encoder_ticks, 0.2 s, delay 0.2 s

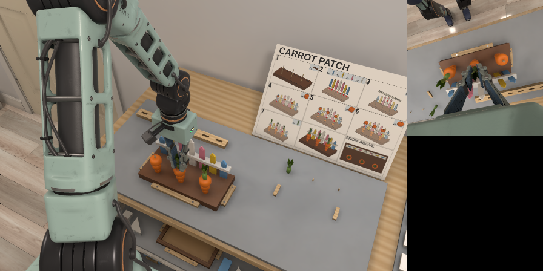R joints -30 34 -17 121 22 28 -3, 424 112 121, -1 1 -100, 1 100 1, 15. Torso joints 440. Base. Camera -94 -262 912, 59 33 -73, 46 -89 -3
1710,2434,1857,3422,2295,2369,2009,15,440,0,0,2048

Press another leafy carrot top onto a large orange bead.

1708,2431,1856,3423,2293,2372,2011,33,441,0,0,2048
